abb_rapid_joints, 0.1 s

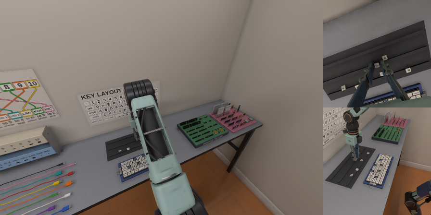R joints 11 53 -4 79 4 48 -2, 601 -140 32, -1 0 -100, -25 -97 0, 25. Torso joints 361. Camera -7 84 716, 68 -47 -56, -57 -82 0
MoveAbsJ [11.1,53.3,-4.1,79.2,4.3,48.0,-1.9], vmax, fine, tool0;
g_MoveTo 25.2;
Set_torso [360.5];

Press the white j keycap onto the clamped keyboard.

MoveAbsJ [11.1,53.5,-4.1,79.2,4.3,47.8,-2.0], vmax, fine, tool0;
